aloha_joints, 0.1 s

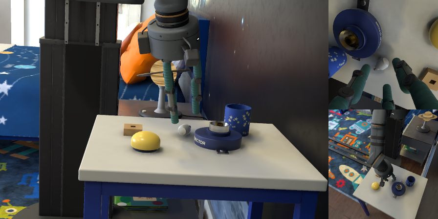R joints -34 15 70 74 4 59 109, 523 287 63, -30 18 -94, 81 -47 -34, 47. Torso joints 809. Camera 1524 187 308, -97 6 -24, 5 100 7
[-0.602, 0.270, 1.225, 1.298, 0.074, 1.029, 1.896, 0.37, 0.809]

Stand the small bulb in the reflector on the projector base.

[-0.604, 0.267, 1.237, 1.293, 0.074, 1.023, 1.891, 0.37, 0.808]
